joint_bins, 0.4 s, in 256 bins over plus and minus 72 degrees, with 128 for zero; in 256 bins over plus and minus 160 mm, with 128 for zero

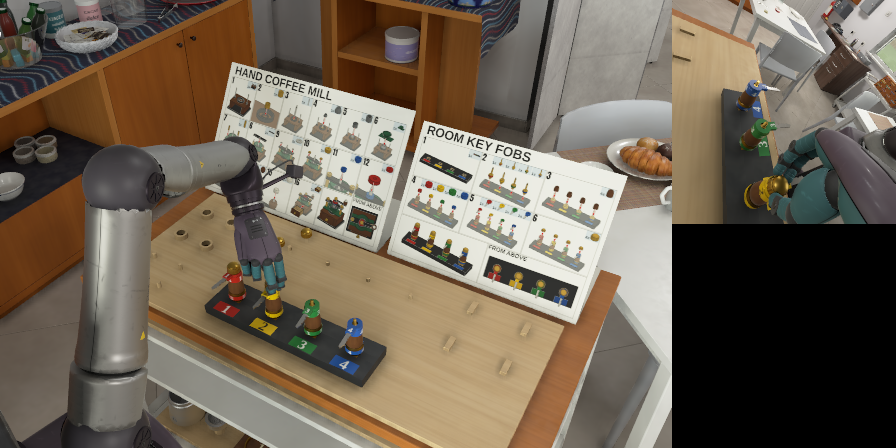R joints -28 29 -1 86 -21 95 146, 461 116 946, 1 -1 -100, -42 -91 0, 18, tips 14 30 124, 23 62 124, 6 62 125, -10 43 56, -22 42 51. Torso joints 584. Base. Camera -104 -610 1783, 56 55 -61, 69 -72 -1

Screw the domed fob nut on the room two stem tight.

132 135 118 117 157 139 163 8 128 128 128 128 128 128 128 127 128 128 128 128 128 128 128 128 128 128 128
